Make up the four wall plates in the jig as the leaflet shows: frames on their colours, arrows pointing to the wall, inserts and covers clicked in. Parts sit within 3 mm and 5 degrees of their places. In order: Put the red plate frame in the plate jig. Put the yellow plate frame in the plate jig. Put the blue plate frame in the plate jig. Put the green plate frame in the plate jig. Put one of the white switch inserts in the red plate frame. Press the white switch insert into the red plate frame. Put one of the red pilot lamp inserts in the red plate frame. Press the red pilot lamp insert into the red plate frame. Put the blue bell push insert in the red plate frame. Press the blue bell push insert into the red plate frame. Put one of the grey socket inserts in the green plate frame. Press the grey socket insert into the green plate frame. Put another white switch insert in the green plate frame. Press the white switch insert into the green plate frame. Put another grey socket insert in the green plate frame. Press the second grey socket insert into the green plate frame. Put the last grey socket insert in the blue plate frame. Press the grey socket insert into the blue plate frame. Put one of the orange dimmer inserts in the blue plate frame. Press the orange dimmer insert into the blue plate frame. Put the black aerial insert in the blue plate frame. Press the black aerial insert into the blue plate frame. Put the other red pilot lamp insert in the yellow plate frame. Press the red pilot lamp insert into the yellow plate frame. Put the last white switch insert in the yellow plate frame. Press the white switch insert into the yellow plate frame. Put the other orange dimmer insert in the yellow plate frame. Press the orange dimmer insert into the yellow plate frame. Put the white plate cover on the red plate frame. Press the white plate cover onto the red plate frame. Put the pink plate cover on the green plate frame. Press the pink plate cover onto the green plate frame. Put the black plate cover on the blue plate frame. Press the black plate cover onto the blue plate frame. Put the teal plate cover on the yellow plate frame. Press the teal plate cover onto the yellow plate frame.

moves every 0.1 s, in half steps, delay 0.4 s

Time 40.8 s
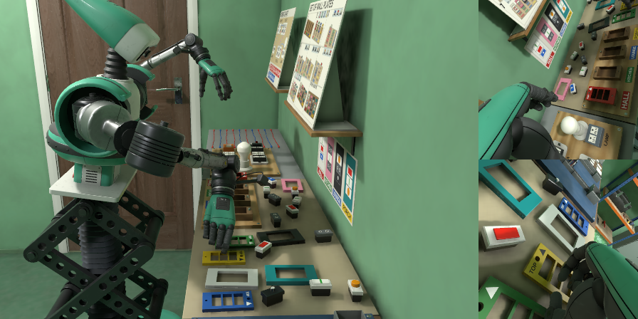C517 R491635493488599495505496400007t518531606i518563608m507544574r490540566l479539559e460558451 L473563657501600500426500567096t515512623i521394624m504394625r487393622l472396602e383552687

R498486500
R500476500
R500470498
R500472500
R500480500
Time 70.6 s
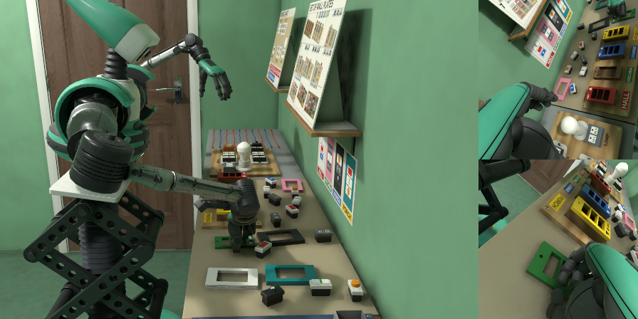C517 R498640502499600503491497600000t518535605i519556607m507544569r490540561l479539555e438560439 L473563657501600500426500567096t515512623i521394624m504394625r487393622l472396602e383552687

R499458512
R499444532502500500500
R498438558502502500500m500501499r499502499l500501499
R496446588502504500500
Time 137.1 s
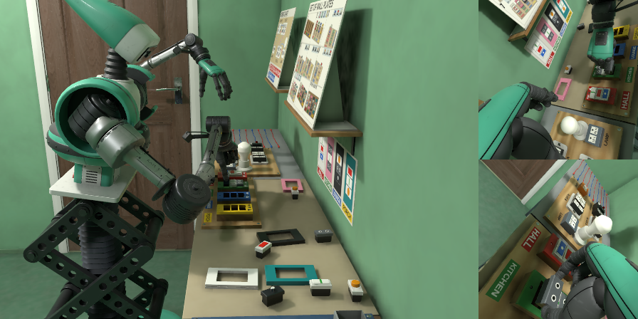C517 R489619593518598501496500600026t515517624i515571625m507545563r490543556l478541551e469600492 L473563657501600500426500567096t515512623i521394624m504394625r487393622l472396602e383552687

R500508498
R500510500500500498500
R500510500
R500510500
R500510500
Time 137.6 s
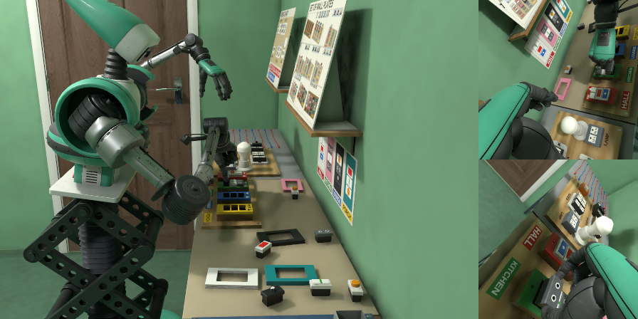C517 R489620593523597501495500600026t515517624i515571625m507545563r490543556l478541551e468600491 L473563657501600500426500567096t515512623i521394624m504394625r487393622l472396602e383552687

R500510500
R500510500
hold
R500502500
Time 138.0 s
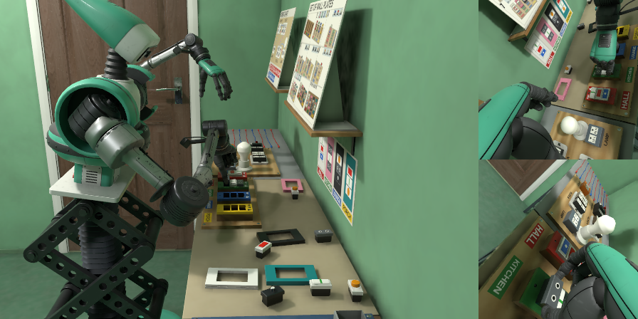C517 R489622593524597501495500600026t515517624i515571625m507545563r490543556l478541551e468601490 L473563657501600500426500567096t515512623i521394624m504394625r487393622l472396602e383552687

hold
hold
R500502500t500506500i501494499
R500504500t500499500i500499500
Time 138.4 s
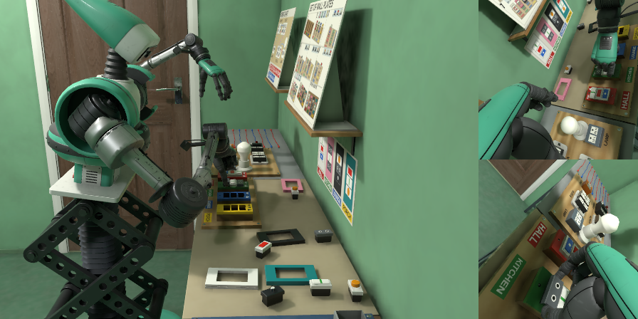C517 R489624593523597501495500600026t515517624i515571625m507545563r490543556l478541551e467602490 L473563657501600500426500567096t515512623i521394624m504394625r487393622l472396602e383552687

Ri500501500
R500498498t500499500i500502500
R500488498t500499500i500502500
R500476498t500498500i500503500
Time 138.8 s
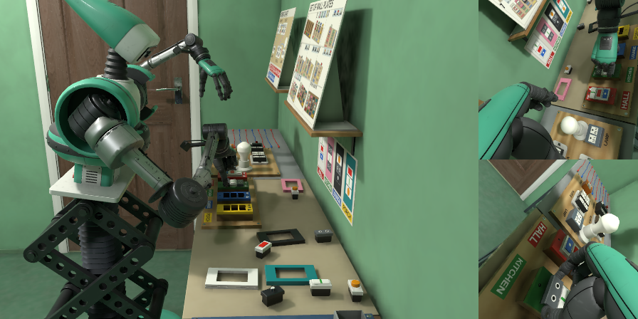C517 R489625594524597501495500600027t515516624i515571625m507545563r490543556l478541551e467602490 L473563657501600500426500567096t515512623i521394624m504394625r487393622l472396602e383552687

R500474496500500502500t500493500i500510500m500499504r500498504l500500503
R503478488496500508500t500493500i500511500m500499506r500499503l500499503
R505488472489502522500t500496500m500500506r500498507l501498506
R510492458487502531500i500503500m499500506r500500504l500499504
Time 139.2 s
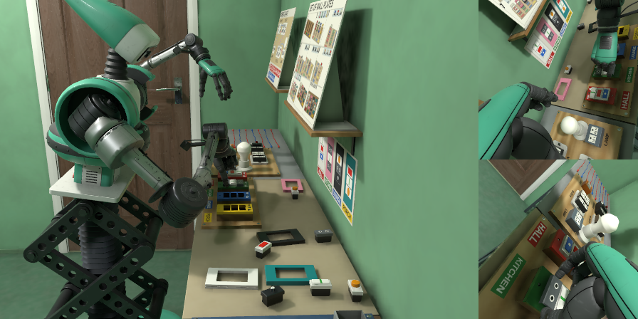C517 R489624593524597501495500600030t515515624i515574626m507545563r490543556l478541551e467602490 L473563657501600500426500567096t515512623i521394624m504394625r487393622l472396602e383552687

R510500460487502529500m499500505r500500504l500500503
R507508470489502520500m500499504r500500502l500500502
R503522486494502510500r500500502
R500532496498500504500m500500501
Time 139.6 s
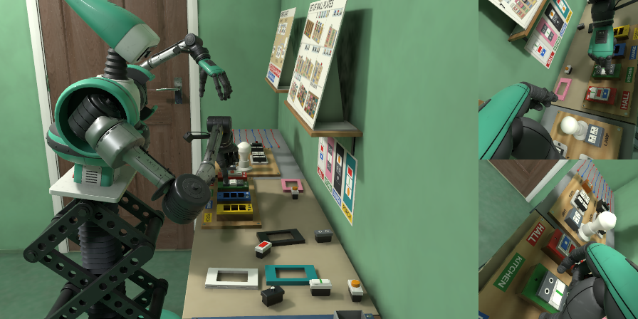C517 R489620589514599497496504600041t515508624i515585626m507544569r490541561l478539556e469599490 L473563657501600500426500567096t515512623i521394624m504394625r487393622l472396602e383552687

R498536498r500499501l501500501
R500544496r500499501l501500501
R500544496
hold
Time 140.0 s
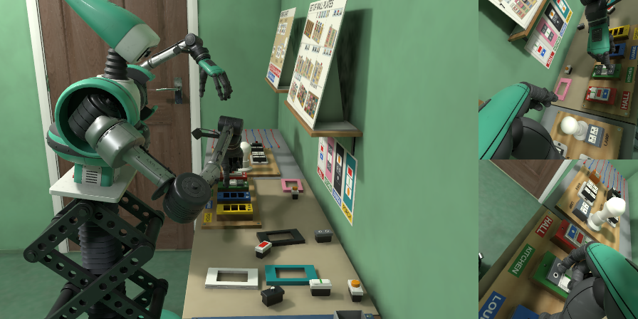C517 R490622584501600491496509600040t515508624i515584625m506543574r490541564l478539558e469598489 L473563657501600500426500567096t515512623i521394624m504394625r487393622l472396602e383552687

Ri502505501r500500501
hold
Ri502506502
Ri502506502
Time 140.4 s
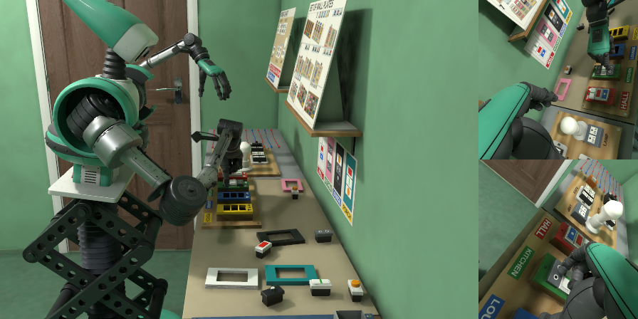C517 R490623585502600496496504600039t515508624i514582624m506544574r490540565l479539559e468599488 L472563657501600500426500567096t515512623i521394624m504394625r487393622l472396602e383552687

R500536494t500502500i501498502
R500514496t501508500i501495501
R500492496t500511500
R502486494t500504500i501495500
R504484490494500498500t500503500i501496500
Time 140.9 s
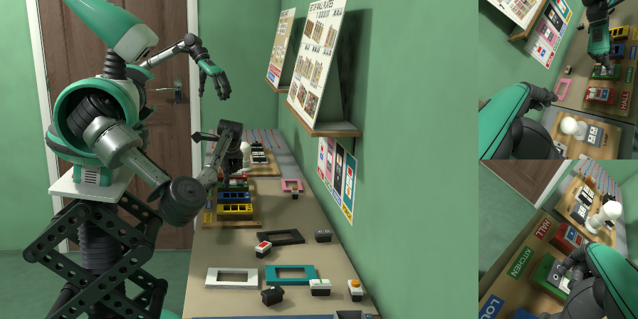C517 R490623584502600497496503600039t515508624i514582625m506544574r490540566l479539559e468600487 L472563657501600500426500567096t515512623i521394624m504394625r487393622l472396602e383552687

R515482477498498494500t500499500i500499500
R532480459501498488500t501509499i501489499m500500499r500500499l500500499
R555484436503496484500t500501500i500497500m500500501r500499500l500500501
R572492419503494482500t500509499i500491499m500500499r500500499l501500500
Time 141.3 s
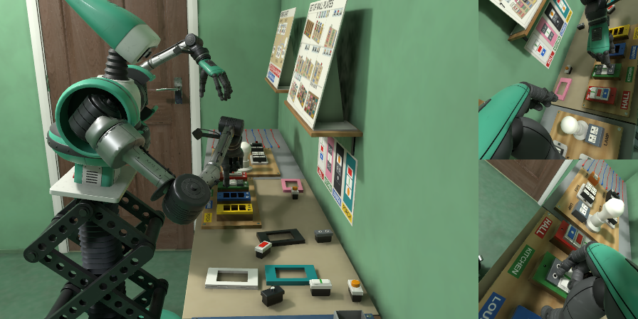C517 R490621584500600492496508600029t515517624i515578626m506544574r490540566l479539559e469598488 L473564657501600500426500567096t515512623i521394624m504394625r487393622l472396602e383552687

R584500406505494480500t499499500i499503500m500500501r500500501l500500501
R588506400505494478500
R588508398505494476500
R588506398507494476500
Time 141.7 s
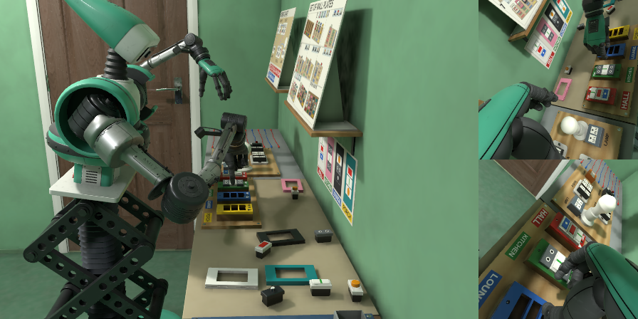C517 R497617575508599492495508600021t516521624i516571625m506544574r490540566l479539559e469596482 L473563657501600500426501567096t515512623i521394624m504394625r487393622l472396602e383552687

R588506398507494478500r500500499
R590504398505494478500
R592504398505494478500
R592504400505494480500
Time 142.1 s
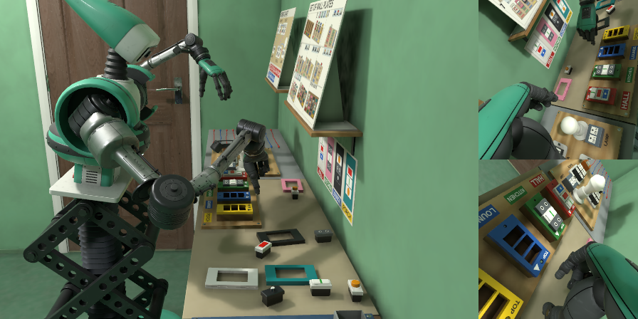C517 R515618555523597497491505599023t515521624i515574625m506544575r490540567l479539560e462592468 L473563657501600500426500567096t515512623i521394624m504394625r487393622l472396602e383552687

R588510404505494482500e500490494
R582514413505494482500e508492500
R565520431505496486500
R546520452502498492500
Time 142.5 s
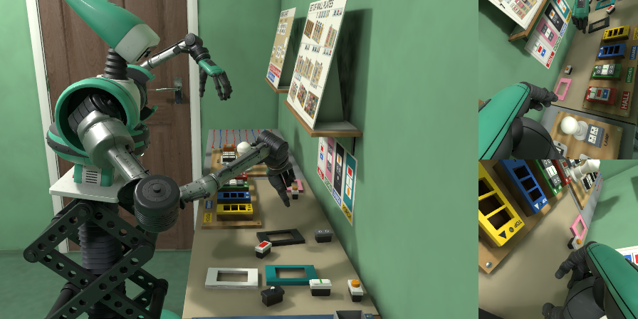C517 R535618534538592503487502599023t515520624i515574625m506544575r490540566l479539560e457590460 L473563657501600500426500567096t515512623i521394624m504394625r487393622l472396602e383552687

R529512473500498496500
R514504491498498500500
hold
R500500500
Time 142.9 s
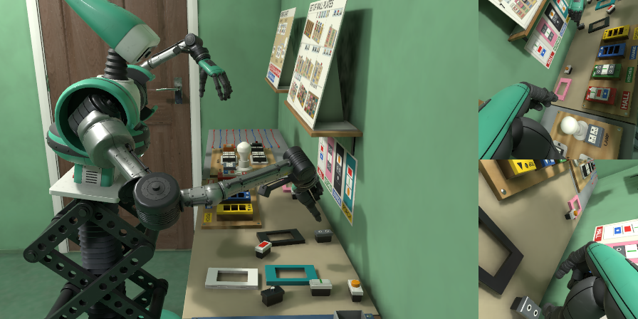C517 R552621516548587509483499599023t515520624i515574625m506544575r490540566l479539560e459589461 L473563657501600500426500567096t515512623i521394624m504394625r487393622l472396602e383552687

hold
hold
R498514500t500504500i500495500
R496528498
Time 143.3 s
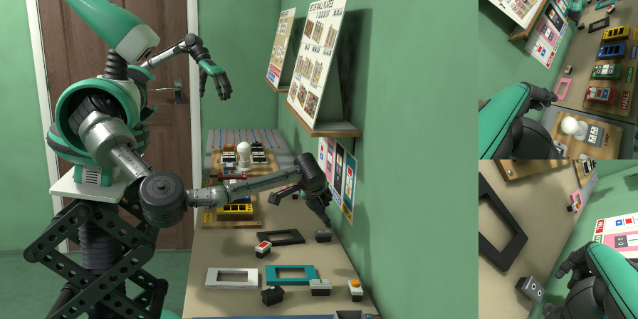C517 R556623512548587510482499598023t515520624i515574625m506544575r490540566l479539560e461589463 L473563657501600500426500567096t515512623i521394624m504394625r487393622l472396602e383552687

R496534498t500504500i500495500
R498530500t500503500i500495500
R500522500t500503500i500495500
R500516500t500503500i500495500
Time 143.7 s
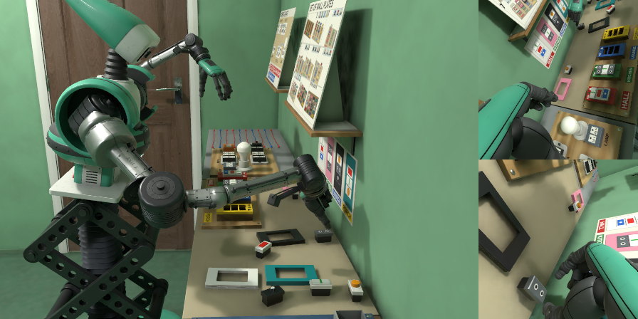C517 R556625512548587509482499598020t515522624i515572625m506544575r490540566l479539560e461589463 L473563657501600500426500567096t515512623i521394624m504394625r487393622l472396602e383552687

Rt500504500i500495500
Rt500504500i500495500
Rt500501500i500494500
Rt500503499i500496498m500500499l500500499
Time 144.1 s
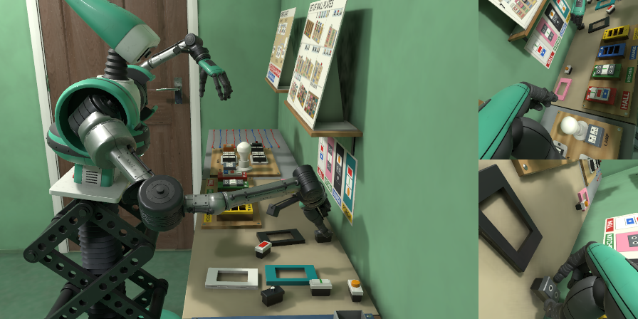C517 R555630512548587510482499598013t515526624i515566626m506544575r490540566l479539560e460591463 L473563657501600500426500567096t515512623i521394624m504394625r487393622l472396602e383552687

Rt501508498i501492497m500500497r500500498l500500498
Rt502513497i502490496r500500497l501500497
Rt501512497m500500497r500500497
Rt501512497i502490497m500500497r500500497l501501497
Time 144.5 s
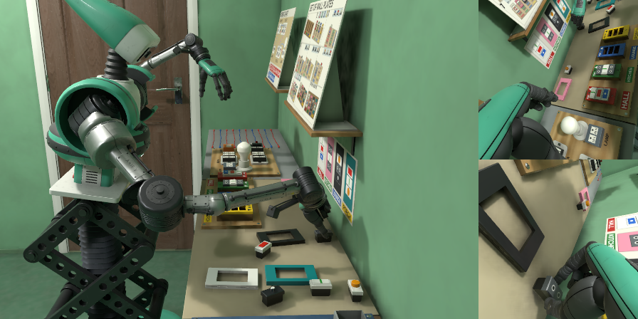C517 R555631512548587510482499598010t515527625i515562626m506544575r490540566l478539560e459591463 L473563657501600500426500567096t515512623i521394624m504394625r487393622l472396602e383552687

Rm500500497r500500497
Rm500500497r500500497l500500498e502488494
Rm500500497r500500497l500500498e502480490
Re503478488
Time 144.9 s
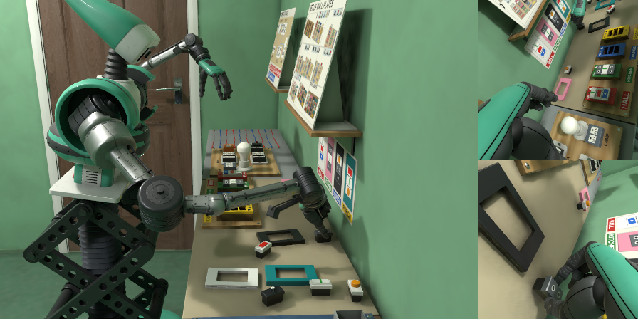C517 R555631512548587509482499598009t515529624i516561625m506544571r490540563l479539557e459591463 L473563657501600500426500567096t515512623i521394624m504394625r487393622l472396602e383552687

R500496500m500500497r500501498l500501498
R500488502
R496472506500502500500m500500497r499501498l500501498
R492458510498506500500
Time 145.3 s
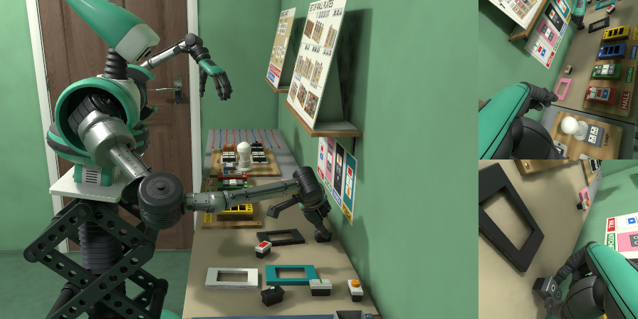C517 R555631512549587509482499598009t515529624i516561625m506544567r490540559l479540554e460589462 L473563657501600500426500567096t515512623i521394624m504394625r487393622l472396602e383552687

R477446521498518500500
R458440540500532498500m500501499r500502499l500501499
R439448559502546500500
R429460573502554500500
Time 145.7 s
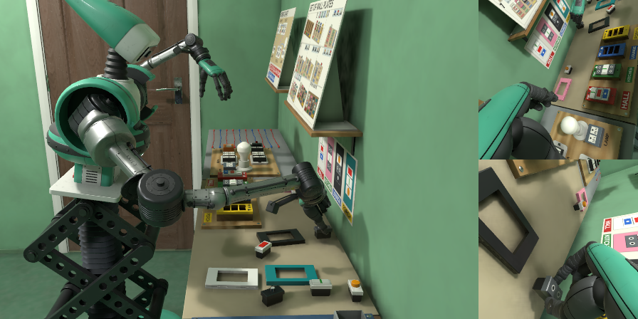C517 R555627513549587509483500599009t515529624i516561625m506544564r490541557l478541552e460587461 L473564657501600500426500567096t515512623i521394624m504394625r487393622l472396602e383552687

R422474581502560500500
R418488585502564500500
R418494587502570500500
R416496588502576498500
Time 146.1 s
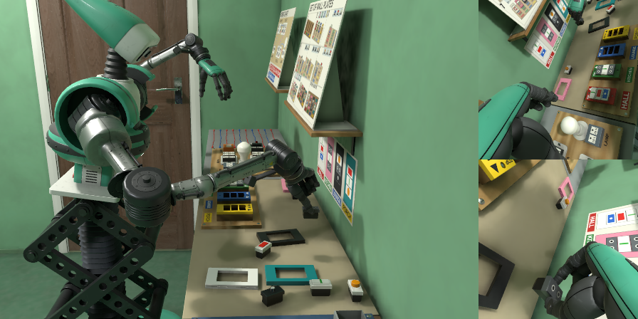C517 R546616521550587495509501600009t515529624i516561625m506545563r490543556l478542551e455584454 L473563657501600500426500567096t515512623i521394624m504394625r487393622l472396602e383552687

R414498592500580498500e561562613
R412500594500582500500
R416500590500578500500
R437502567500556500500e545510618
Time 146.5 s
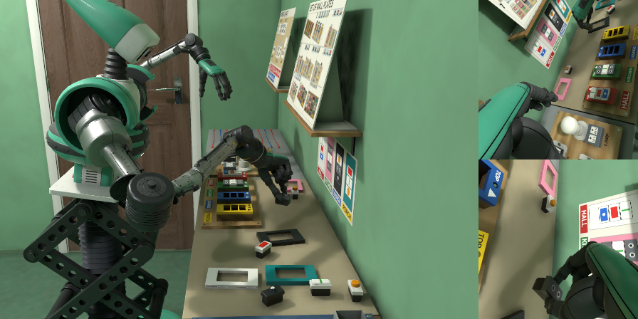C517 R529614538542586473554500584009t515529624i516561625m506545563r490543556l478542551e455587457 L473563657501600500426500567096t515512623i521394624m504394625r487393622l472396602e383552687

R462502540498530500500e543470560
R477502533500514502500e565414525
R479506525500512502500e580358513
R484506509498518502500e563362517
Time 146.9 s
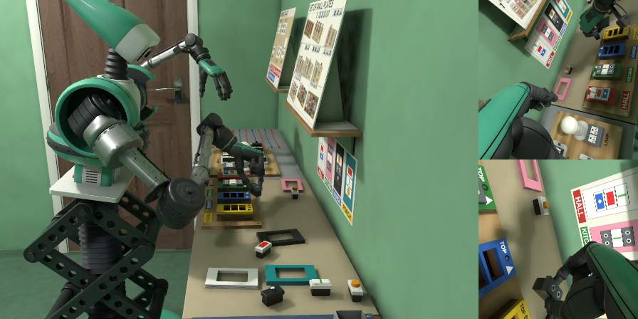C517 R510614556523586455590498544009t515529624i516561625m506545563r490543556l478542551e466600484 L473564657501600500426500567096t515512623i521394624m504394625r487393622l472396602e383552687

R486504505498520504500e535414526
R483504513500518504500e518452537
R481504517500516502500e516456541
R479506521500518500500e516446549
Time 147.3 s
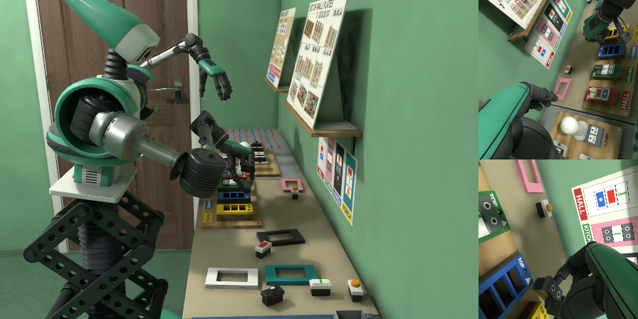C517 R505615562519586452595497532009t515529624i516561625m506545563r490543556l478542551e479584492 L473563657501600500426500567096t515512623i521394624m504394625r487393622l472396602e383552687

R471514529500524502500e513442567
R473514529500526500500e507446568
R481510519500518500500t503512497i501490497e502466546
R492506508e499484520
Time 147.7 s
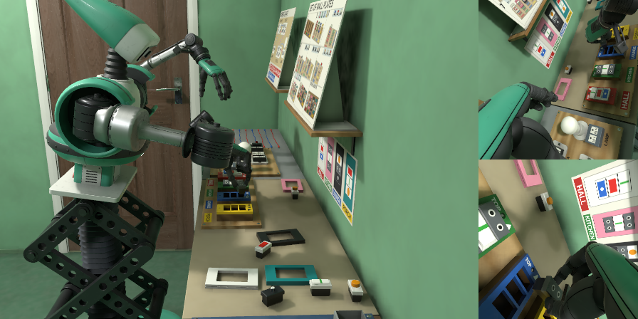C517 R501616564511586450598498519009t515529624i516561625m506545563r490543556l478542551e485569499 L473564657501600500426500567096t515512623i521394624m504394625r487393622l472396602e383552687

Re500494504
hold
Rt500511497
hold
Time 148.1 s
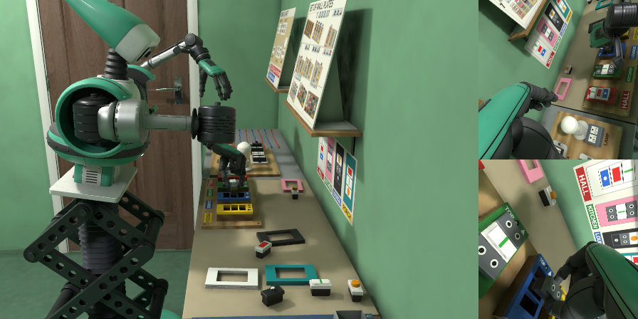C517 R497618569504586448600498505009t516529624i516561625m506545563r490543556l478542551e486559511 L473564658501600500426500567096t515512623i521394624m504394625r487393622l472396602e383552687

hold
hold
R500502498
R502506496502496500500e500488496
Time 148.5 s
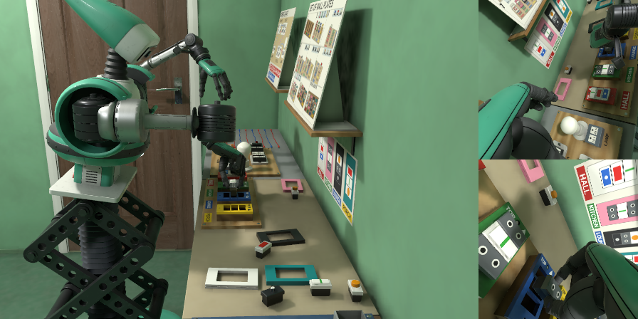C517 R496619569504586449600498505009t517529624i516562625m506545563r490543556l478542551e486558511 L473563657501600500426500567096t515512623i521394624m504394625r487393622l472396602e383552687

R502510496e500482498
R500510498e500484504
R498512500e500494506
R500510500
R500510500
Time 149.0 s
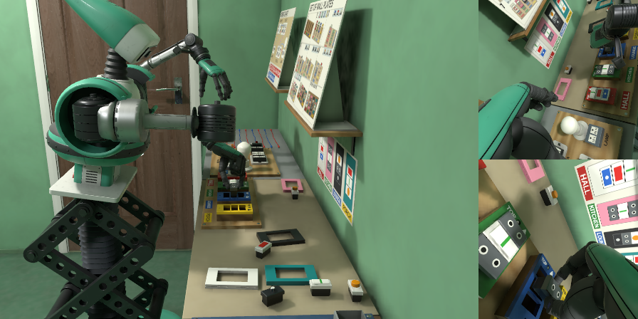C517 R497619569504586449600498505009t516529624i516562625m506545563r490543556l478542551e486557511 L473563657501600500426500567096t515512623i521394624m504394625r487393622l472396602e383552687

R500510500
R500508500
hold
hold
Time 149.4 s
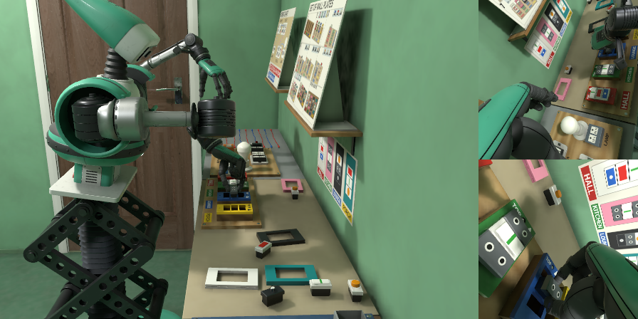C517 R497622569505586450600498507009t516529624i516562625m506545563r490543556l478542551e486555512 L473563657501600500426500567096t515512623i521394624m504394625r487393622l472396602e383552687

hold
R500500500t500507498i501494498
R500502500t500501500i500499500
Rt500499500i500501500
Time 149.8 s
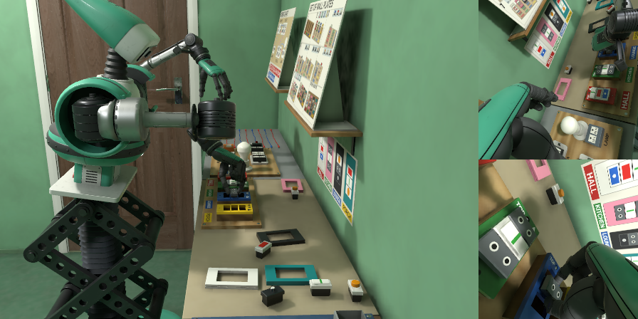C517 R497623569505586449600498507009t516529624i516562625m506545563r490543556l478542551e486556512 L473563657501600500426500567096t515512623i521394624m504394625r487393622l472396602e383552687

R500498500t500498500i500501500
R500486500t500498500i500502500
R500474498t500498500i500502500e500474500
R498472498500494502500t500493500i500508500m500499503r500499502l500499502e500460494
R498476496502486506500t500488500i500513500m500498504r500499504l500499503e499460482
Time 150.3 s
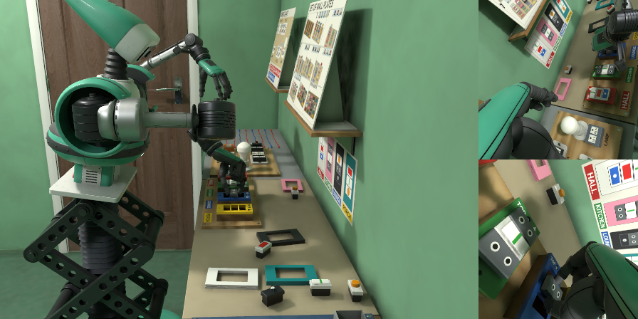C517 R497624569505586449600498507011t516528624i516563626m506545563r490543556l478542551e486557512 L473563657501600500426500567096t515512623i521394624m504394625r487393622l472396602e383552687

R498484490507466512500t499484500i499517500m500498507r500497505l500499503e498466448
R499490484511446518500i499513500m500499507r500499506l501498505
R497494480515432523500m500501506l501499503e487494381
R499494480515428525500m500501504r500501503l500500503
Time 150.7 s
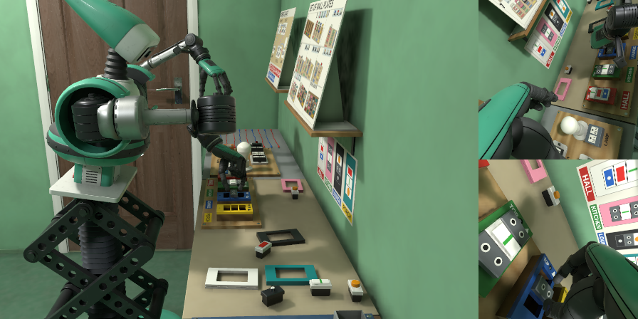C517 R497620569506586450600498508016t516524624i516567626m506545563r490542556l478542551e486552511 L473564657501600500426500567096t515512623i521394624m504394625r487393622l472396602e383552687

R499496478515426527500r500500502l500500502
R501496480517424527500r500500502
R501498480517424527500
R501498478517426527500l501500501e453506420
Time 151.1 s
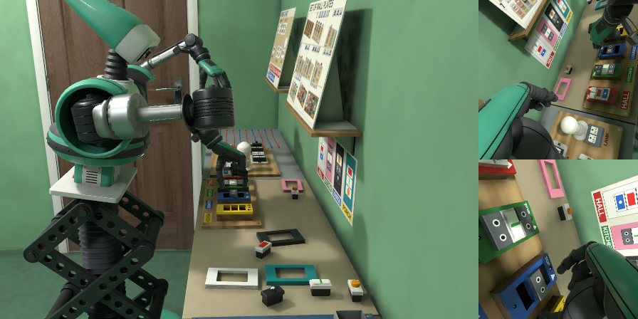C517 R497618567511590458590509542039t515509624i515584626m506543572r490540563l478540556e485547495 L473563657501600500426501567096t515512623i521394624m504394625r487393622l472396602e383552687

R505498478517428527500
R507498482517430525500l500499501
R505504486513446519500
R504510490509464512500
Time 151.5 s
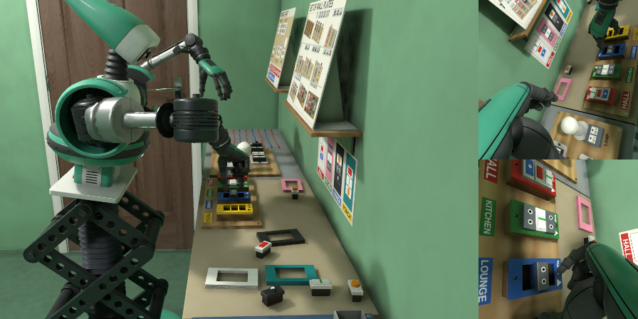C517 R496618563511596474553517583040t515508624i515584626m506544574r490541565l478540558e477549471 L473563657501600500426501567096t515512623i521394624m504394625r487393622l472396602e383552687

R500524496504480508500
R498536498l501500500
R500538500
R500538496
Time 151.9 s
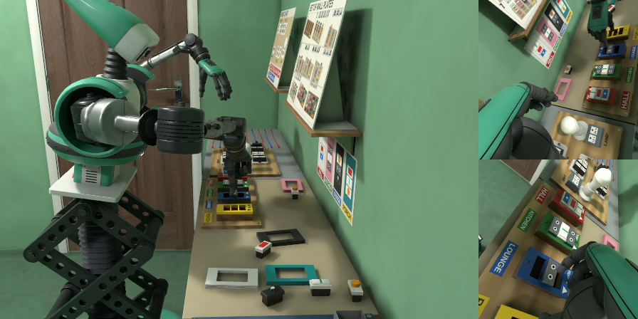C517 R497617560504599487509513599040t515508624i515584626m506544574r490541566l479539559e471552463 L473563657501600500426500567096t515512623i521394624m504394625r487393622l472396602e383552687

R500538494i500503500
Ri500505501
Ri501506501
Ri501507501
